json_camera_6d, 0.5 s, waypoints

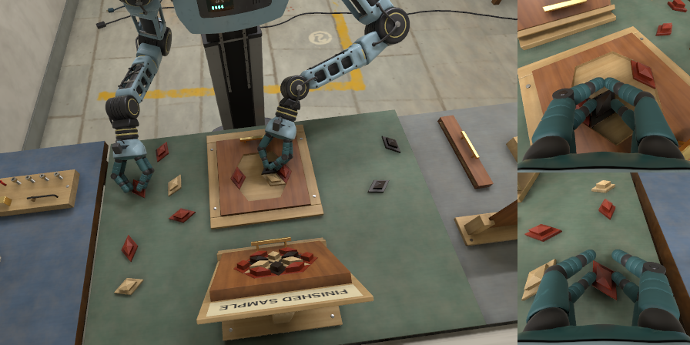R -355 39 912, 10 99 13, -99 10 -1, 21, tips 19 -18 131, 19 19 131, -19 20 131, -19 -19 131. L 34 -24 911, -29 94 18, -92 -32 22, 0, tips 19 7 130, 19 -6 130, -19 -18 131, -19 18 131. Base. Camera 1653, -4 -49 -87
{"right": {"position": [-0.355, 0.039, 0.912], "rotation": [0.026, 0.124, -0.992, -0.994, 0.105, -0.013], "gripper": 0.021, "thumb": [0.019, -0.018, 0.131], "index": [0.019, 0.019, 0.131], "middle": [-0.019, 0.020, 0.131], "ring": [-0.019, -0.019, 0.131]}, "left": {"position": [0.034, -0.024, 0.911], "rotation": [-0.268, 0.104, -0.958, -0.920, -0.324, 0.222], "gripper": 0.000, "thumb": [0.019, 0.007, 0.130], "index": [0.019, -0.006, 0.130], "middle": [-0.019, -0.018, 0.131], "ring": [-0.019, 0.018, 0.131]}, "base": [0.000, 0.000, 0.000]}

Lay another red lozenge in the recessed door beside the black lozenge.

{"right": {"position": [-0.356, 0.039, 0.913], "rotation": [0.026, 0.124, -0.992, -0.994, 0.105, -0.013], "gripper": 0.010, "thumb": [0.019, -0.015, 0.130], "index": [0.019, 0.014, 0.131], "middle": [-0.019, 0.014, 0.131], "ring": [-0.019, -0.014, 0.131]}, "left": {"position": [0.036, -0.023, 0.911], "rotation": [-0.268, 0.104, -0.958, -0.920, -0.323, 0.222], "gripper": 0.024, "thumb": [0.019, 0.022, 0.131], "index": [0.019, -0.022, 0.131], "middle": [-0.019, -0.022, 0.131], "ring": [-0.019, 0.022, 0.131]}, "base": [0.000, 0.000, 0.000]}
